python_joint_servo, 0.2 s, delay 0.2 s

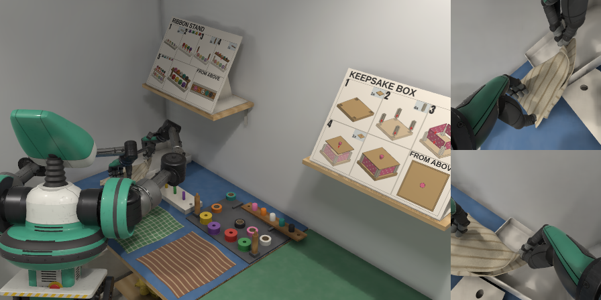R joints 106 29 -84 43 121 -61 -42, 746 -161 81, -2 20 -98, 64 75 14, 0, tips 13 42 124, 22 48 125, 4 51 125, -12 47 122, -27 49 109. L joints 109 -7 -93 67 57 -104 112, 593 -92 51, 2 1 -100, -74 -67 -2, 50, tips 15 -14 125, 21 -79 126, 4 -79 126, -12 -80 122, -28 -82 109. Torso joints 113. Base. Camera -1201 -577 1165, 88 3 -47, 4 -100 1
right.servo_j([1.855, 0.508, -1.471, 0.749, 2.109, -1.070, -0.738])
right.gripper.move(0.000)
right.move_thumb(0.013, 0.042, 0.124)
right.move_index(0.022, 0.048, 0.125)
right.move_middle(0.004, 0.051, 0.125)
right.move_ring(-0.012, 0.047, 0.122)
right.move_little(-0.027, 0.049, 0.109)
left.servo_j([1.906, -0.129, -1.618, 1.168, 0.994, -1.815, 1.962])
left.gripper.move(0.050)
left.move_thumb(0.015, -0.014, 0.125)
left.move_index(0.021, -0.079, 0.126)
left.move_middle(0.004, -0.079, 0.126)
left.move_ring(-0.012, -0.080, 0.122)
left.move_little(-0.028, -0.082, 0.109)
torso.move(0.113)
base.move(0.000, 0.000, 0.000)

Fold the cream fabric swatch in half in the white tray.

right.servo_j([1.856, 0.506, -1.470, 0.746, 2.109, -1.071, -0.739])
right.move_thumb(0.019, 0.073, 0.107)
right.move_index(0.019, 0.030, 0.116)
right.move_middle(0.005, 0.041, 0.120)
right.move_little(-0.027, 0.050, 0.109)
left.servo_j([1.887, -0.148, -1.635, 1.162, 0.980, -1.852, 2.030])
left.gripper.move(0.040)
left.move_thumb(0.015, -0.017, 0.125)
left.move_index(0.021, -0.077, 0.126)
left.move_middle(0.004, -0.077, 0.126)
left.move_ring(-0.012, -0.075, 0.122)
left.move_little(-0.028, -0.079, 0.109)
